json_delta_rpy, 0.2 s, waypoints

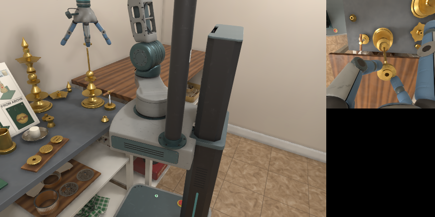R 480 -220 295, 0 0 -100, 62 -79 0, 32, tips 0 -8 157, 109 0 150, 0 44 157, -99 0 155. Base. Camera -184 729 579, 24 -84 -49, -95 -30 6

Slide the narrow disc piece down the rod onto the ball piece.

{"arm": {"position": {"x": 0.9, "y": 6.4, "z": -4.1}, "rotation": {"roll": 0.1, "pitch": -0.4, "yaw": 0.2}, "grip": 0.11, "thumb": {"thumb_x": 0.0, "thumb_y": 12.1, "thumb_z": -6.9}, "index": {"index_x": -0.2, "index_y": 0.0, "index_z": -0.1}, "middle": {"middle_x": 0.0, "middle_y": -19.1, "middle_z": -5.8}, "ring": {"ring_x": 0.1, "ring_y": 0.0, "ring_z": 0.1}}}
